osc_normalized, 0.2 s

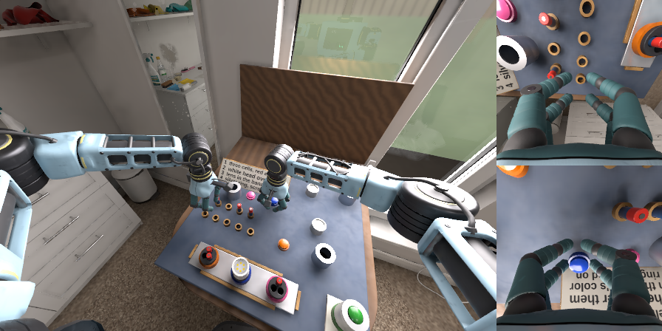R 509 -29 48, 0 0 -100, 26 97 0, 9, tips 18 -16 128, 19 10 126, -19 23 130, -19 -24 130. L 450 185 108, 1 3 -100, -98 20 -1, 19, tips 19 18 131, 19 -18 131, -19 -18 131, -19 18 131. Base. Camera 136 11 596, 71 9 -69, 13 -99 0

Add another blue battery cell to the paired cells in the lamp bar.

[0.000, 0.000, 0.000, 0.000, 0.000, 0.000, 0.83, 0.000, 0.000, 0.000, 0.000, 0.000, 0.000, 0.000, 0.000, 0.000, 0.000, 0.000, 0.000, 0.002, -0.004, 0.002, 0.000, 0.000, 0.000, 0.66, 0.000, 0.000, 0.000, 0.000, 0.000, 0.000, 0.000, 0.000, 0.000, 0.000, 0.000, 0.000, 0.000, 0.000, 0.000]
